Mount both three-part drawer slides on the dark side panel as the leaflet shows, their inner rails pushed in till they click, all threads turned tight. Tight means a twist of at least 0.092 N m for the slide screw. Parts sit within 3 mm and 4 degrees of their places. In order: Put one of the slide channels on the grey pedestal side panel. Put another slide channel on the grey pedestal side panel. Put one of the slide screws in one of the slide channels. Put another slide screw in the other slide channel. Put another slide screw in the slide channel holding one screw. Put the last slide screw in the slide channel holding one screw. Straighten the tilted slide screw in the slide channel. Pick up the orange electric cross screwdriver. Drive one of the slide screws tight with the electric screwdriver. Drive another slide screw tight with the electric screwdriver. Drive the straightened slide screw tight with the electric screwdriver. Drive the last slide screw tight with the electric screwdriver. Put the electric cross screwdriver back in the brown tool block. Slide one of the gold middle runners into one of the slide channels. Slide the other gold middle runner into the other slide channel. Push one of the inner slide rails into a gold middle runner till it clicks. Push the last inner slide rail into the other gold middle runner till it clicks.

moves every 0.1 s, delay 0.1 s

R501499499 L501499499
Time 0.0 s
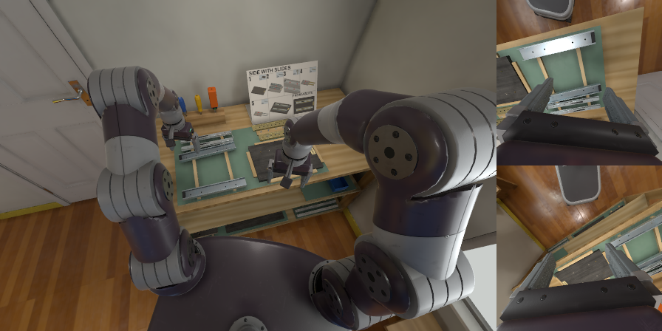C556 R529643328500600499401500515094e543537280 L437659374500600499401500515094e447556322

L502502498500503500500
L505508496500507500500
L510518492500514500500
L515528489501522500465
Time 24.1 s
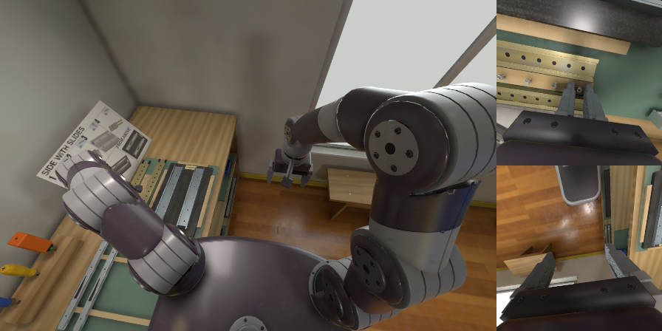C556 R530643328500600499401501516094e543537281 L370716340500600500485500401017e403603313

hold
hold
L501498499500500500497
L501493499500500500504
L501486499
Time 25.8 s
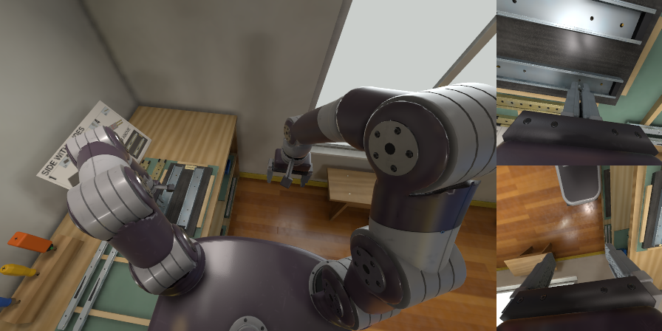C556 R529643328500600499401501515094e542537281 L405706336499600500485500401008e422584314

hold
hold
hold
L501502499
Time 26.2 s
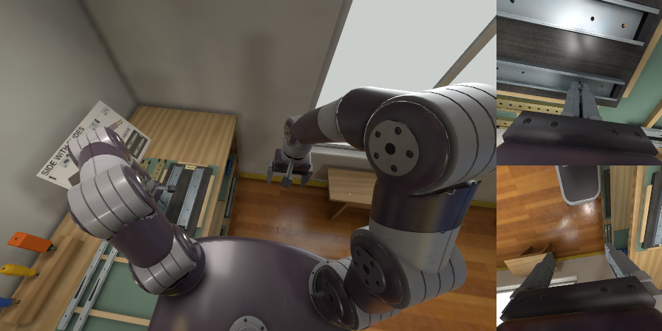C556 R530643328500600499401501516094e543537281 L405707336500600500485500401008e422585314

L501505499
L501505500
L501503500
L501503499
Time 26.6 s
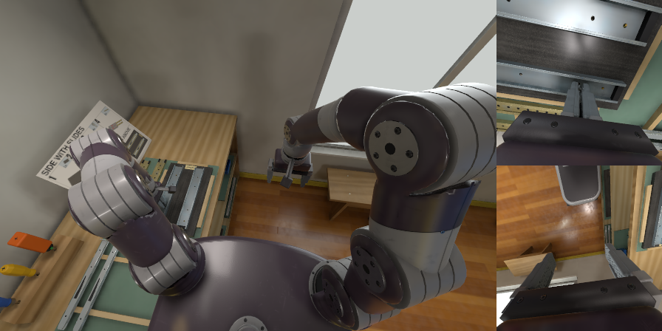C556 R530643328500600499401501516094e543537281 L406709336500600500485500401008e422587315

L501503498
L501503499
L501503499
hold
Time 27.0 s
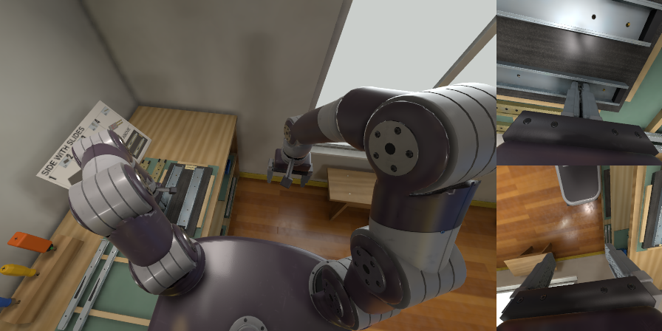C556 R530643328500600499401501516094e543537281 L406711336500600500485500401008e421588315

hold
hold
L501499499500500500512
hold
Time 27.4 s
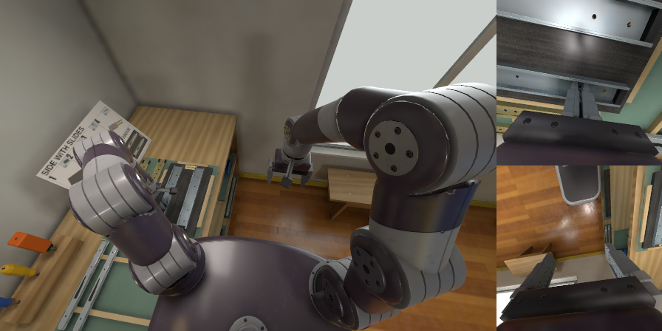C556 R530643328500600499401501516094e543537281 L406711336500600500485500401008e421589316

hold
hold
L501496499
L501491499
L497485501
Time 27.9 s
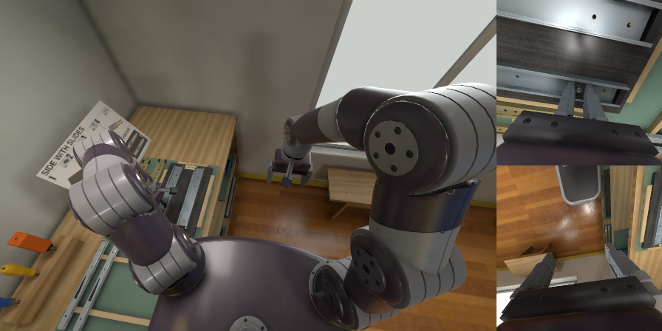C556 R530643328500600499401501516094e543537281 L406711336500600500485500401020e421588315

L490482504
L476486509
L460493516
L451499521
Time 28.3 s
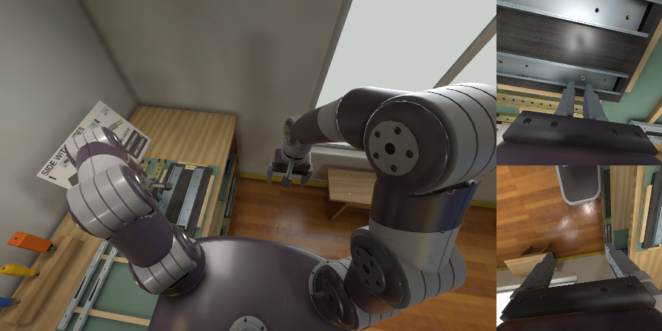C556 R529643328500600499401500516094e542537281 L400705339500600500485500401020e419585314

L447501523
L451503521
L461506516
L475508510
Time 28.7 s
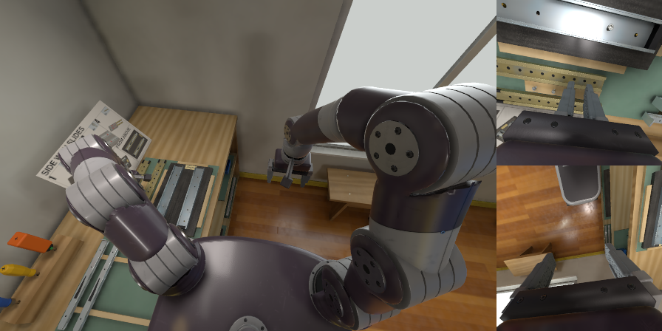C557 R530643328500600499401501515094e543537281 L379706348501600500485500401020e410594316

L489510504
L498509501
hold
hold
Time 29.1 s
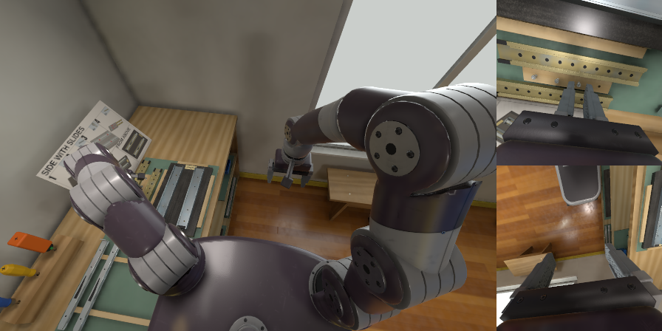C556 R530643328500600499401500516094e543537281 L372710351500600500485500401020e406602318

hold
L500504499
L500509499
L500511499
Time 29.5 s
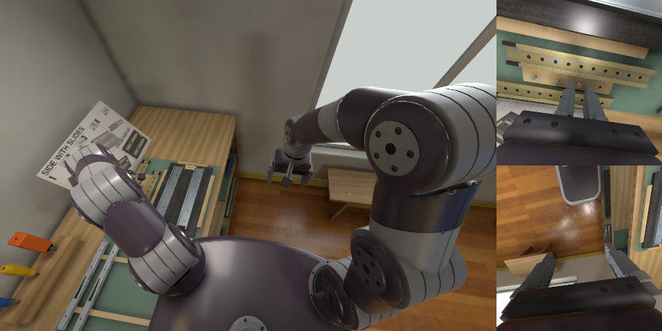C556 R530643328500600499401501516094e543537281 L372711352500600500485500401020e406603318

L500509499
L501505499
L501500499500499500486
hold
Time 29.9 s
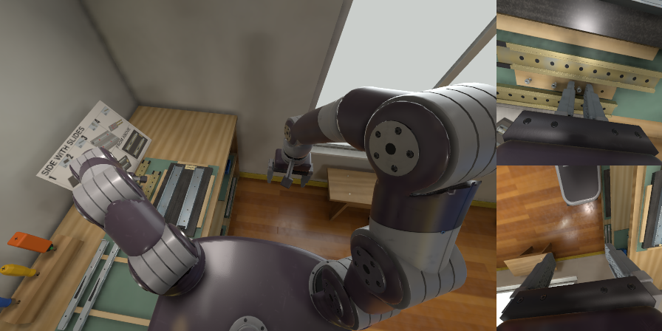C556 R530643328500600499401501516094e543537281 L372715351500600500485500401020e406607318

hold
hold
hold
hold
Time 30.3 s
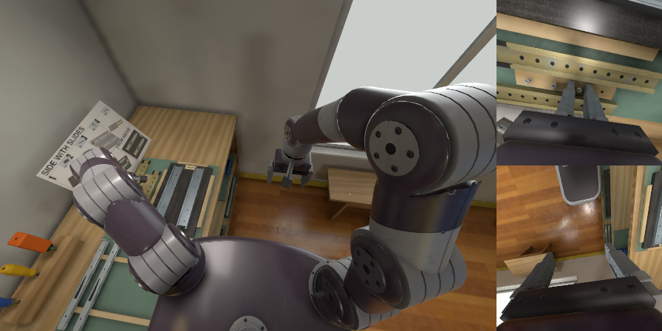C556 R530643328500600499401501516094e543537281 L372715351500600500486500401019e406607318

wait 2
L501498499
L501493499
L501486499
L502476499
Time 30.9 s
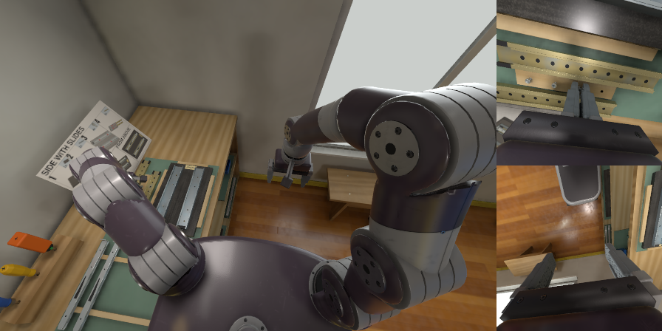C556 R530643328500600499401501516094e543537281 L372714351500600500486500401008e406606318

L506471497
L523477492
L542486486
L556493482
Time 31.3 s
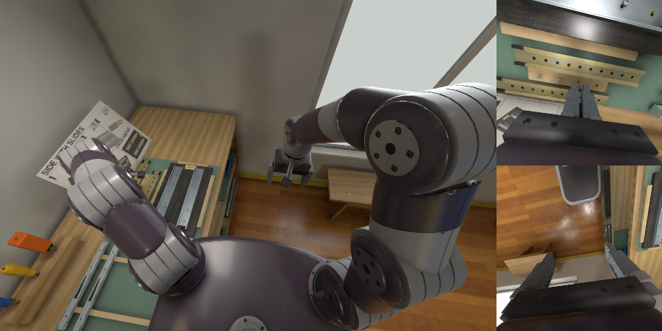C556 R530643328501600499401501516094e543537281 L376705350500600500486500401008e409595317

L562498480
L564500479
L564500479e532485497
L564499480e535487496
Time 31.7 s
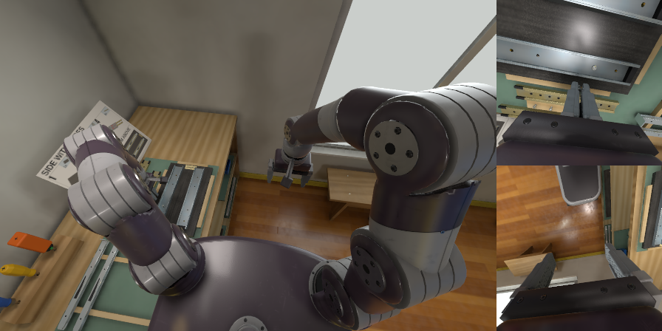C556 R530643328501600499401501516094e543537281 L401703342499600500486500401008e421584316

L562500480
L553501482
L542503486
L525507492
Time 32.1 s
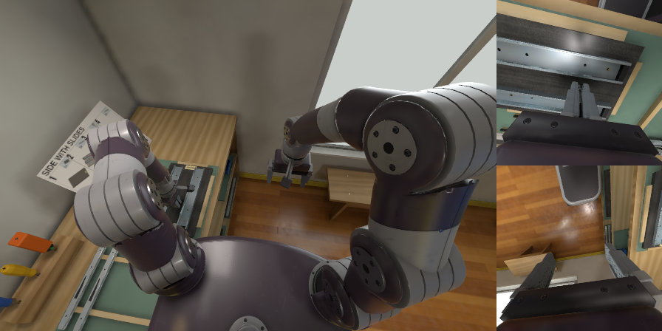C556 R529643328501600499401501516094e542537281 L426704334499600500486500401008e435580315

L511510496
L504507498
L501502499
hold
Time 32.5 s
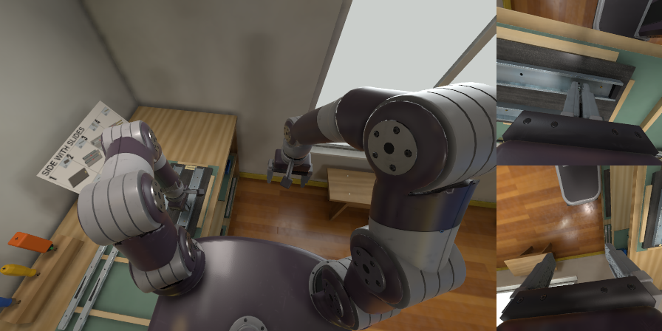C556 R530643328500600499401501516094e543537281 L433707332499600499486499401008e439582316

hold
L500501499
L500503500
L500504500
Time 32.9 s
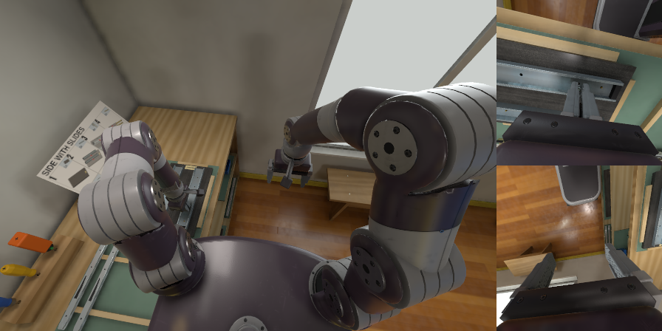C556 R529643328500600499401501516094e542537281 L433708332500600500486500401008e439582317

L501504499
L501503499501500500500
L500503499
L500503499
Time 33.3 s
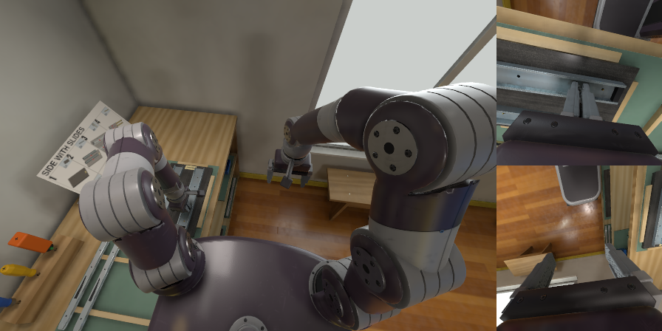C556 R530643328500600499401501516094e543537281 L433710332500600500486500401008e438584317

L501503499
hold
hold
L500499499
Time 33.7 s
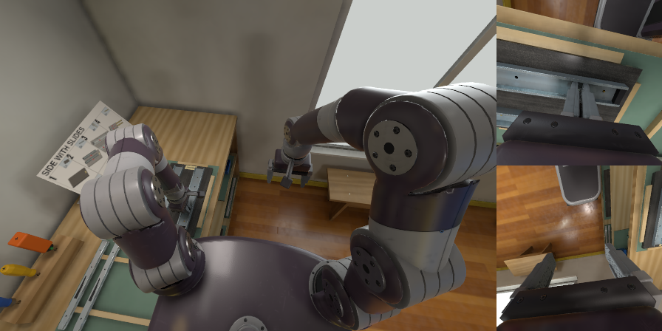C556 R530643328500600499401501516094e543537281 L433711332500600500486500401008e438585318

hold
L500499499500500500512
hold
hold
L501499499
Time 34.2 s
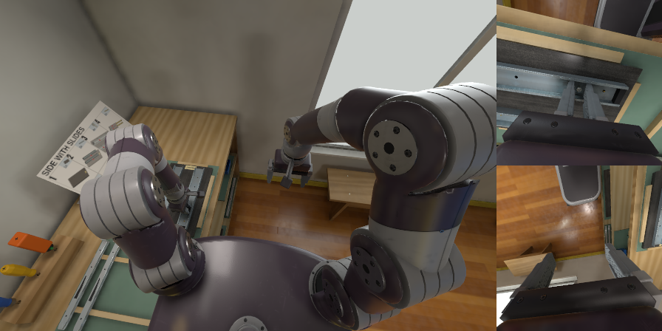C556 R530643328500600499401501516094e543537281 L433711332500600500486500401020e438585318

L501498499
L501493499
L499488500
L492484503
L483484507
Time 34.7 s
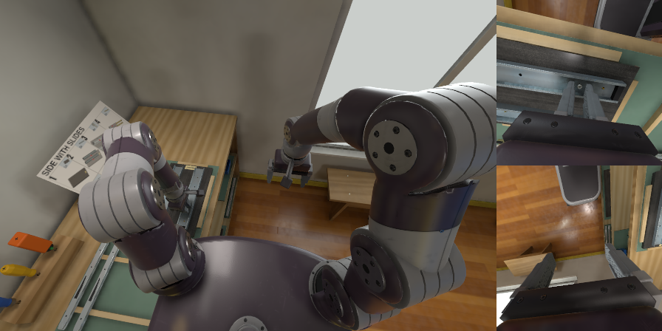C556 R529643328500600499401501516094e542537281 L432708333500600500486500401020e438583317

L467490515
L453497523
L446501527
L444501528
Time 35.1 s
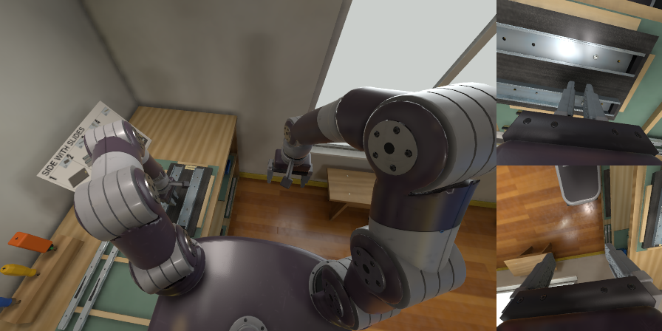C556 R529643328500600499401500516094e542537281 L416705341501600500486500401020e431582317

L444501527
L444500527
L444500527
L446501526
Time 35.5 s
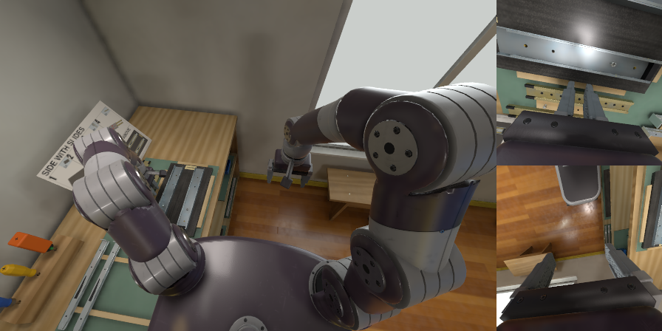C556 R530643328500600499401500516094e543537281 L392705353501600500486500401020e418591319

L455504522
L466507517
L480510509
L493511503
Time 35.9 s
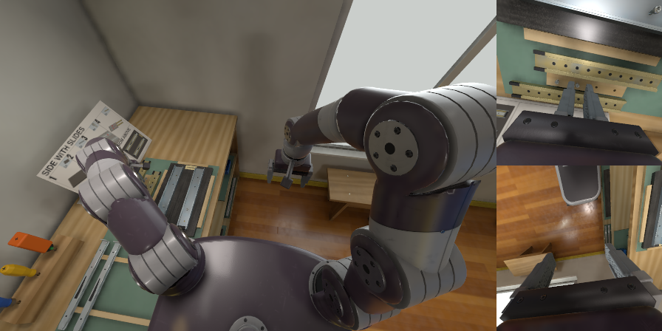C557 R530643328500600499401500516094e543537281 L374708362501600500486500401020e409604322

L499506500
L501501499
hold
L501499499500501500500
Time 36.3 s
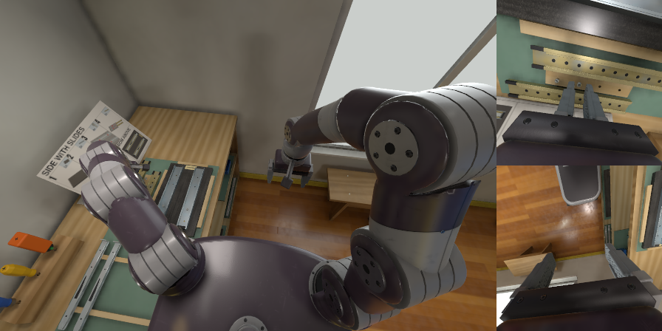C556 R530643328500600499401501516094e543537281 L373711362500600500486500401020e408608323

hold
hold
L501504499
L501509499
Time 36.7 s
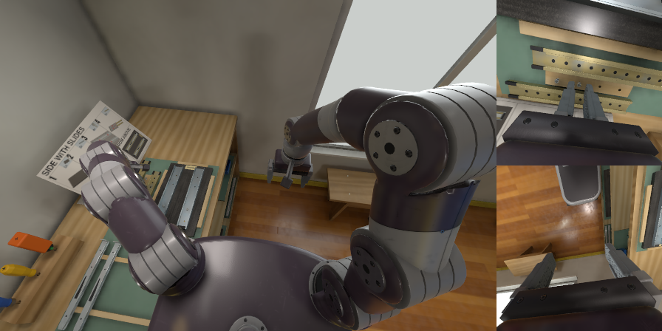C556 R530643328500600499401501516094e543537281 L373711362500600500485500401020e408608323

L501511500
L501509499
L501504499
L500500499501500501486
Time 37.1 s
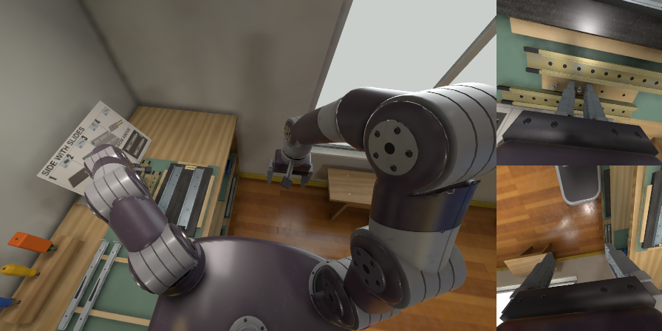C557 R530643328500600499401501516094e543537281 L373716362501600500485500401020e408612323

hold
hold
L501499499
L501498499
L501493499
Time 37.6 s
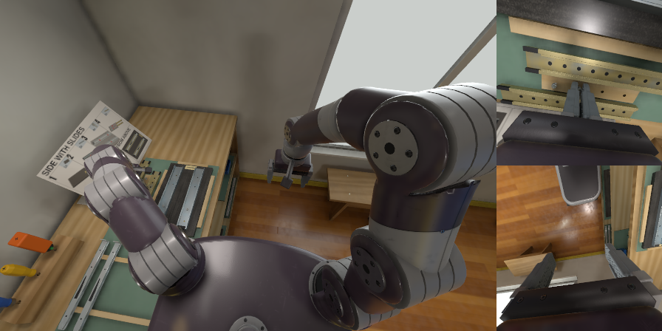C556 R530643328500600499401501516094e543537281 L373716362500600500485500401008e408612323

L501486499
L502477499
L505471499
L523476498
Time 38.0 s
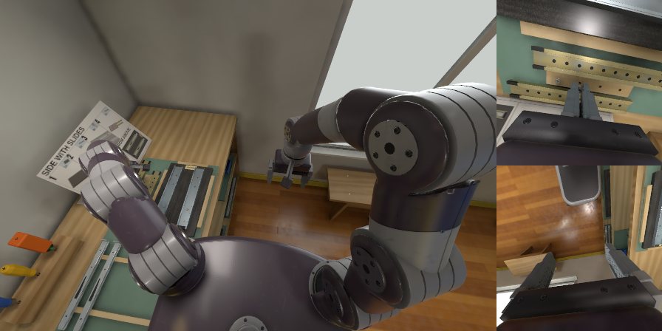C557 R530643328500600499401501516094e543537281 L374709363500600501485501401008e409607323

L543486498
L557493498
L564497498
L567499498499500499500
